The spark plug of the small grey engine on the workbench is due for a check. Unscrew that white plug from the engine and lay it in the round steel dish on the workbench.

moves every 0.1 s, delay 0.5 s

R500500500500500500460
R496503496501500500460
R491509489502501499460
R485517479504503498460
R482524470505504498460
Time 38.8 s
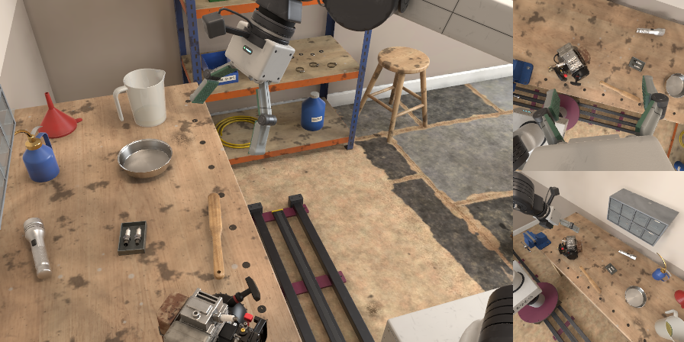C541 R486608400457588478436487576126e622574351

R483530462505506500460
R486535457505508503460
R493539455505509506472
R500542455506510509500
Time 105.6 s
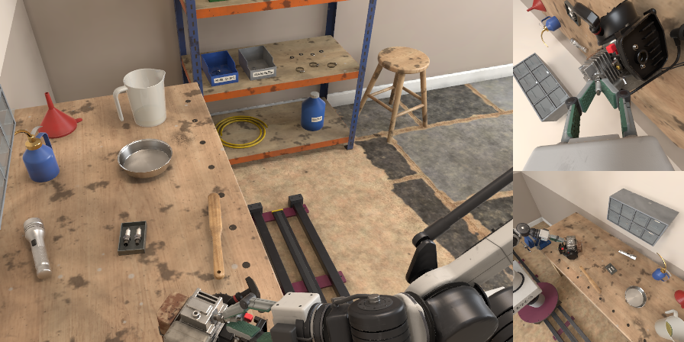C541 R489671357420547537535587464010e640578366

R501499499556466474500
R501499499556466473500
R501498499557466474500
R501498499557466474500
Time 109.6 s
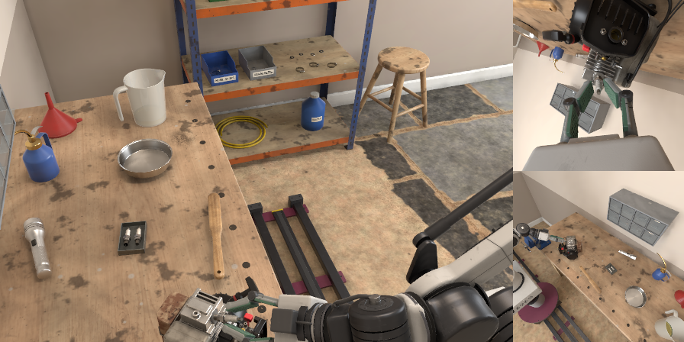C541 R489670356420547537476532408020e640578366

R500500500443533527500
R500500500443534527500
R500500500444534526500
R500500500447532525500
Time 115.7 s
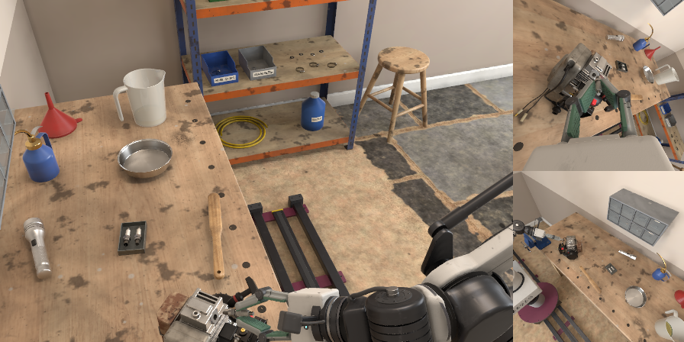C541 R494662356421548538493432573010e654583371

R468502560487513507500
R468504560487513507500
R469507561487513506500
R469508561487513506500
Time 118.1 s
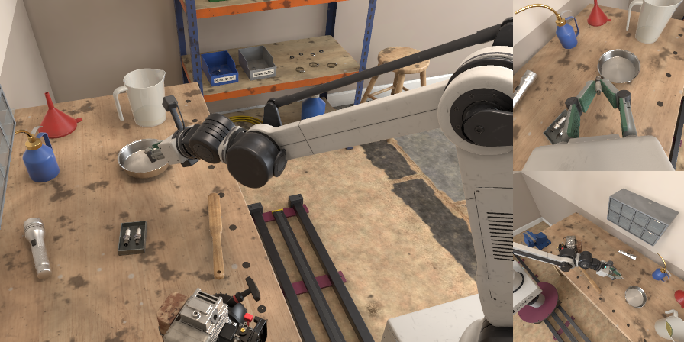C541 R436675475437555555564496577010e568586384

R487529529499502500500
R491524520500502500500
R494515511
hold
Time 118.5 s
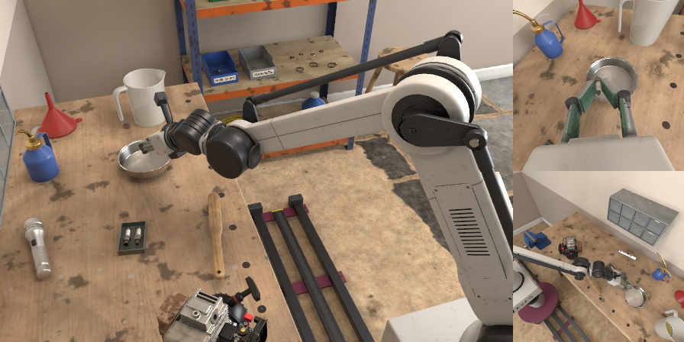C541 R428686493440556557568499573010e556596396

hold
hold
hold
R499506502
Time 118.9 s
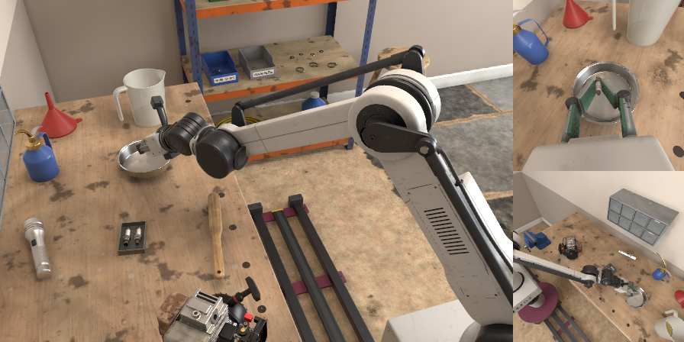C541 R423695503441556558570500571010e549604402

R498513505499500501500
R498520506
R498521506
R499519503
R499516503
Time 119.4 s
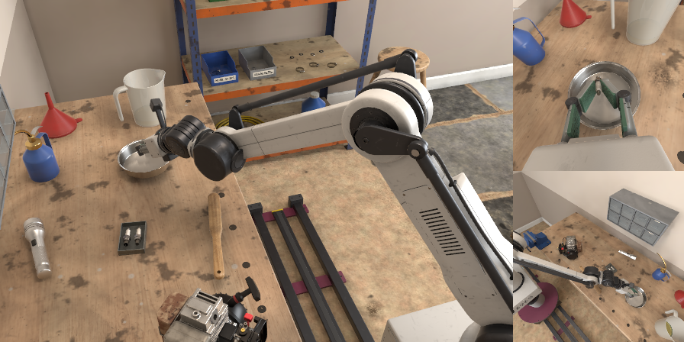C541 R423696504441556559571500571010e549605402

R499513502
R500511501
R500509500
R500508500
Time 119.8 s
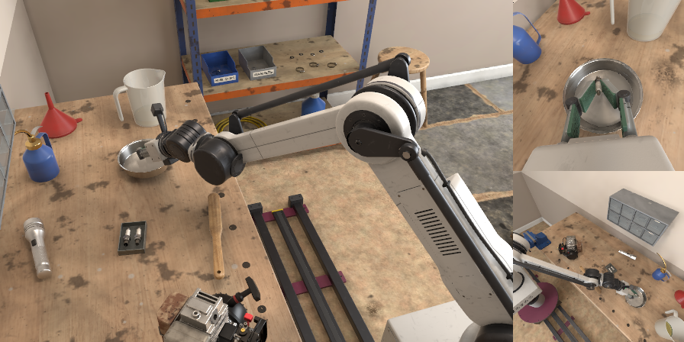C541 R422702505441556558571501571010e546608405

R500506500
R500503500
hold
hold
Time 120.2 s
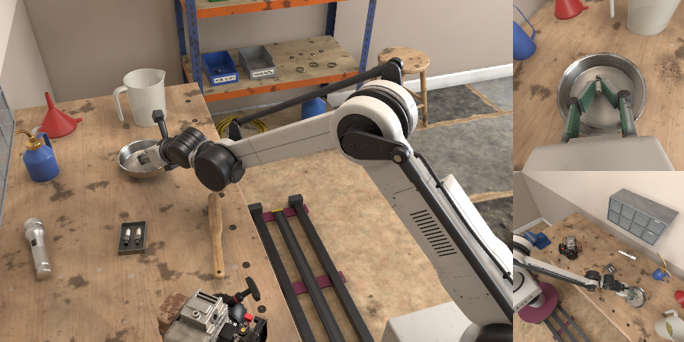C541 R422707506441556558571501571010e545610406

R500500500500500500521
hold
hold
R500500500
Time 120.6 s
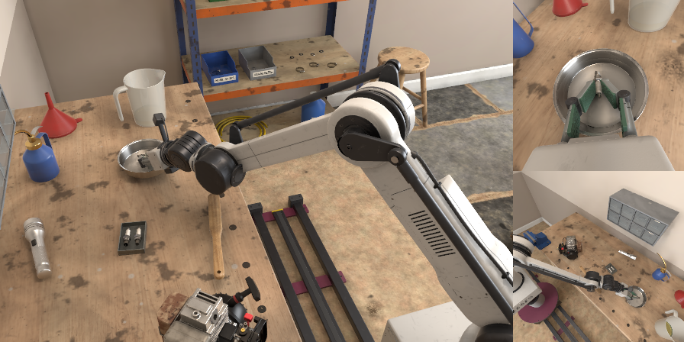C541 R422708506441556558571501571010e544611406

hold
R500498500
R501494499
R504484496
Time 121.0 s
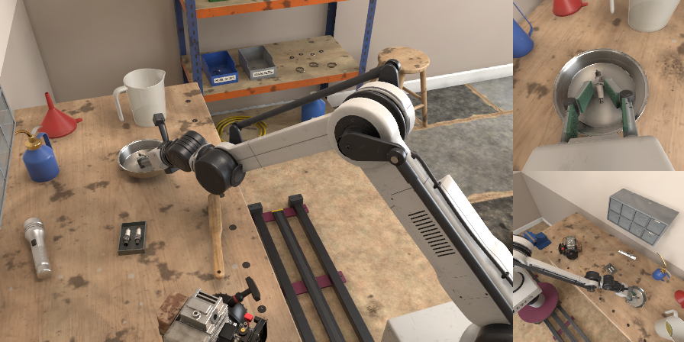C541 R422708506441556558571501571031e544611406

R508472492
R513459487500500499500
R516449484
R518444482
R518444482501499500500
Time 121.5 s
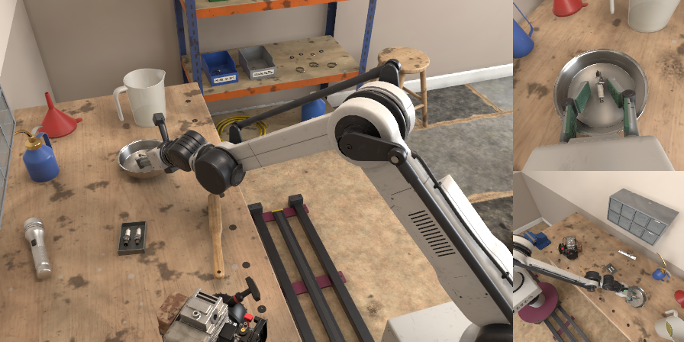C541 R422707506441556558571501571031e545610406

R515453484
R512465488
R506480493
R503491497
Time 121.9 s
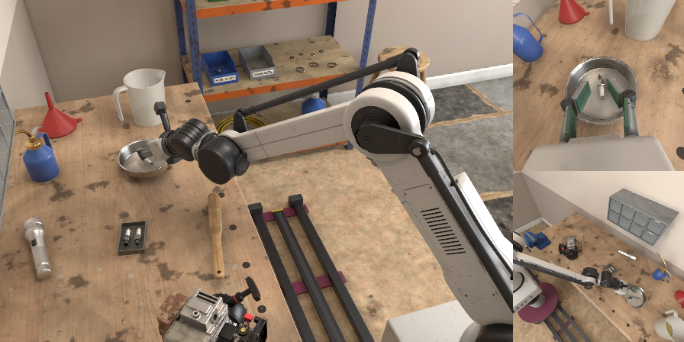C541 R426694502441556558571500571031e553599399

hold
hold
hold
hold
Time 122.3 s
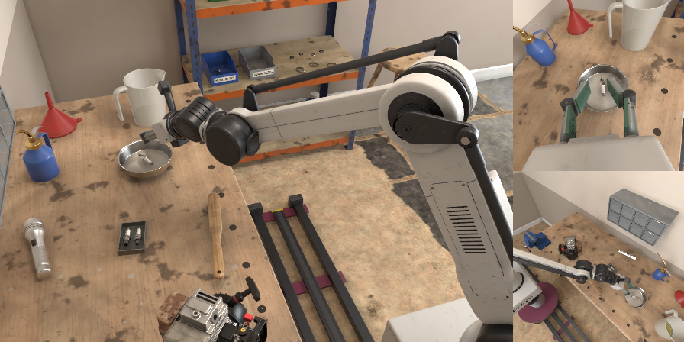C541 R432678496441556558570500571031e561592393

hold
hold
hold
hold
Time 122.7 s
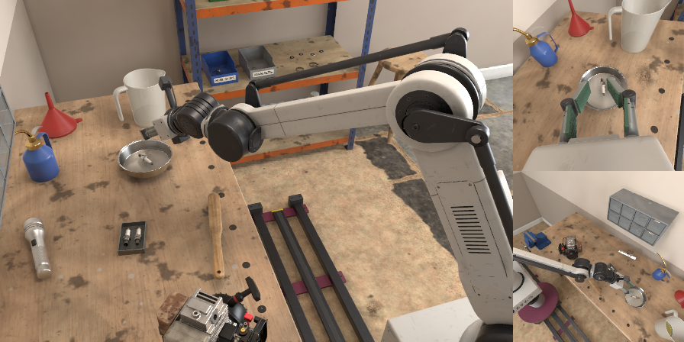C541 R432677496441556558570500571031e562592393

hold
hold
hold
hold
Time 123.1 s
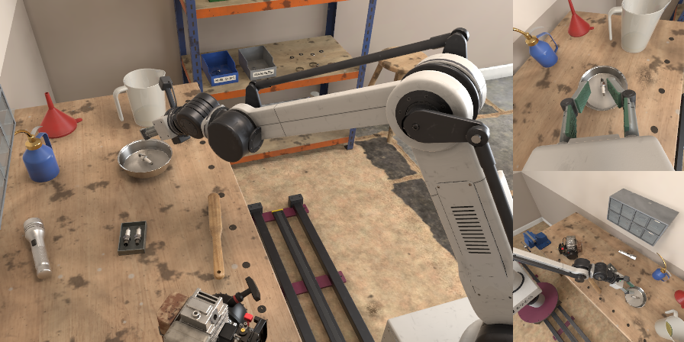C541 R432677496441556558570500571031e562592393

hold
hold
hold
hold
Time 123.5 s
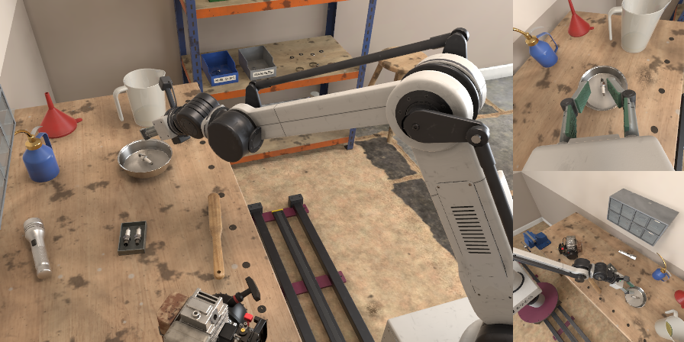C541 R432677496441556558570500571031e562592393

done
